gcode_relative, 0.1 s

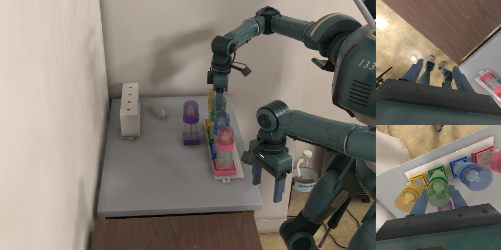R 383 -342 157, 3 -1 -100, 33 94 0, 52. L 437 183 192, -1 0 -100, 26 -96 0, 72. Base. Camera 893 1082 962, -23 -83 -51, -96 27 0

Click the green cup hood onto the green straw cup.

T1 G91 G1 X-0.1 Y0.4 Z-3.2 A-0.3 B-1.1 C0.0 S45.0
